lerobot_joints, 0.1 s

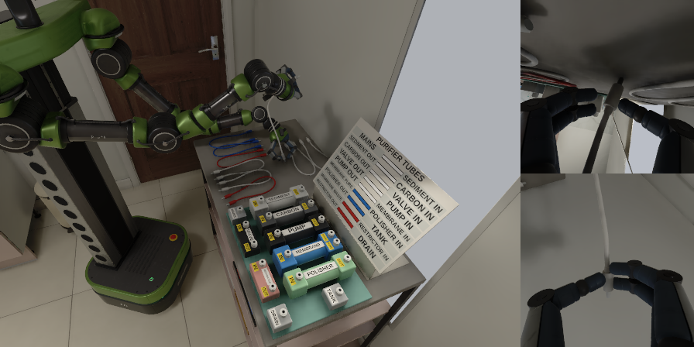R joints -29 69 54 14 -72 -76, 760 298 1249, 16 96 -22, -67 27 69, 5, tips 0 -11 126, 12 11 131, -12 12 131. L joints 19 29 73 38 -53 -152, 755 273 879, 38 -74 -55, 85 52 -11, 26, tips 0 22 129, 12 -21 130, -12 -21 131. Torso joints 549. Base. Camera 870 -717 1757, -16 70 -70, 97 23 1
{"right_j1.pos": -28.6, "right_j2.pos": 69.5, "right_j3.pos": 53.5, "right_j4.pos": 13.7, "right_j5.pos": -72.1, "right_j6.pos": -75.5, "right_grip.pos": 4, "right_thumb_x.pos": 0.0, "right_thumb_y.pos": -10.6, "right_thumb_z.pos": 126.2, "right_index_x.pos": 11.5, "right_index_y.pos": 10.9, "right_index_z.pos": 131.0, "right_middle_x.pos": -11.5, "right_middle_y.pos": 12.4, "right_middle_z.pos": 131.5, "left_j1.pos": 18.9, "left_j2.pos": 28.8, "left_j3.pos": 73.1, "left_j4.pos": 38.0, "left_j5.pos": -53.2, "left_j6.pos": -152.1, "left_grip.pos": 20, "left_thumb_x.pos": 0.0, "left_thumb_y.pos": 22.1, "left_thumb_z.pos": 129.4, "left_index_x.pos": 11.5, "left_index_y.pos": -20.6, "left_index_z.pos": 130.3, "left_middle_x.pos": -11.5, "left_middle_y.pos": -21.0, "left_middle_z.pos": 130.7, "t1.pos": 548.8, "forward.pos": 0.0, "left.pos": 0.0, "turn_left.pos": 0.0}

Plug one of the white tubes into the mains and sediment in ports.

{"right_j1.pos": -28.6, "right_j2.pos": 69.5, "right_j3.pos": 53.5, "right_j4.pos": 13.7, "right_j5.pos": -72.1, "right_j6.pos": -75.5, "right_grip.pos": 0, "right_thumb_x.pos": 0.0, "right_thumb_y.pos": -0.8, "right_thumb_z.pos": 121.0, "right_index_x.pos": 11.5, "right_index_y.pos": -0.1, "right_index_z.pos": 124.8, "right_middle_x.pos": -11.5, "right_middle_y.pos": 0.4, "right_middle_z.pos": 124.2, "left_j1.pos": 19.1, "left_j2.pos": 28.7, "left_j3.pos": 73.4, "left_j4.pos": 38.1, "left_j5.pos": -53.5, "left_j6.pos": -152.2, "left_grip.pos": 21, "left_thumb_x.pos": 0.0, "left_thumb_y.pos": 22.0, "left_thumb_z.pos": 129.4, "left_index_x.pos": 11.5, "left_index_y.pos": -20.6, "left_index_z.pos": 130.3, "left_middle_x.pos": -11.5, "left_middle_y.pos": -21.1, "left_middle_z.pos": 130.6, "t1.pos": 548.8, "forward.pos": 0.0, "left.pos": 0.0, "turn_left.pos": 0.0}
